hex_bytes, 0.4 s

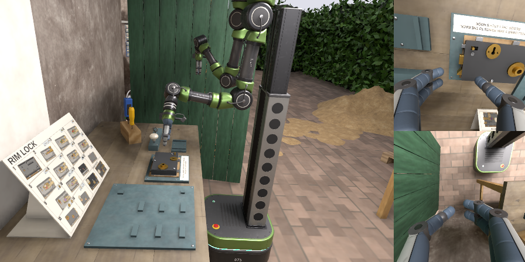R 26 314 1976, 1 100 0, 7 0 -100, 16, tips 0 -17 146, 12 16 147, -12 16 146. L -123 518 1165, -10 99 -4, 4 -4 -100, 58, tips 0 37 145, 12 -37 146, -12 -38 146. Base. Camera 616, 2 37 93, 100 -6 0

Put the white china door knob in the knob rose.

8017FC802800800800E078008008008008008008008008007046687BF83E7A97EF8C980084A80A8007CA80D8007DE80D800800800
